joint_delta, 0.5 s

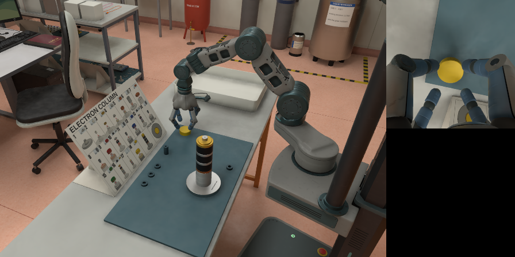R joints 30 -47 36 91 0 54 -57, 619 45 67, 0 0 -100, 28 96 0, 58, tips 0 -39 157, 39 0 157, 0 39 158, -39 0 157. Torso joints 565. Camera -106 949 890, 48 -64 -59, -80 -60 0

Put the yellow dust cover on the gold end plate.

R499502540508500452499489t500506500i496500500m500494500r506500500
